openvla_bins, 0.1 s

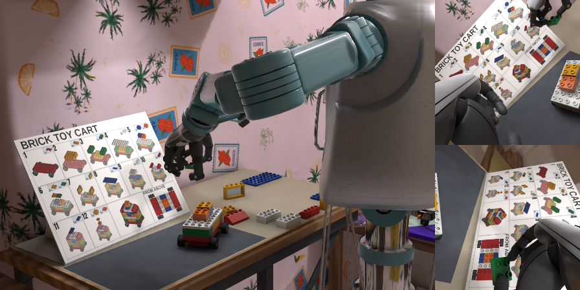R -65 53 1648, -5 89 44, -93 12 -35, 15, tips 17 25 107, 17 67 108, 6 45 63. L -70 74 1336, 2 97 23, 73 14 -67, 17, tips 17 -24 107, 17 -69 108, 6 -44 74. Base. Camera 585, -2 -97 -23

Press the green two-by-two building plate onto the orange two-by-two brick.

130 133 107 128 123 126 0 128 128 128 128 128 128 128 128 128 128 128 128 128 128 128 47 128 128 128 128 128 128 128 128 128 128 128 128
